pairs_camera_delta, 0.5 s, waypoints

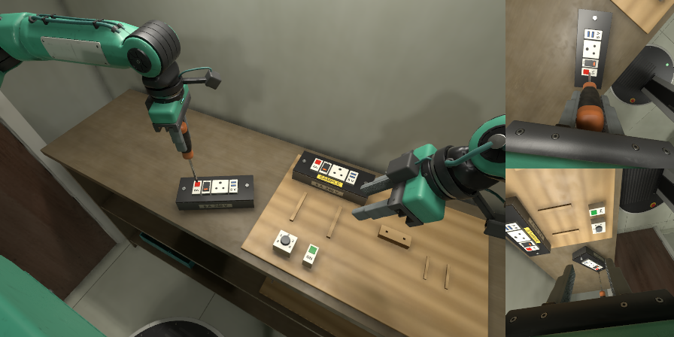R 193 56 459, -46 35 82, -49 67 -56, 46. L -157 -63 604, 5 65 76, -7 76 -65, 29. Base. Camera 635, -4 -65 -76

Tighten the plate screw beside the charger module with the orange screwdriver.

R: position x=+0 y=+0 z=+0 rotation rx=+0.0 ry=+0.1 rz=-0.1 | L: position x=+50 y=-5 z=-4 rotation rx=-2.1 ry=-29.2 rz=-34.2 grip=-10 | base forward=+0 left=+0 turn_left=+0.0
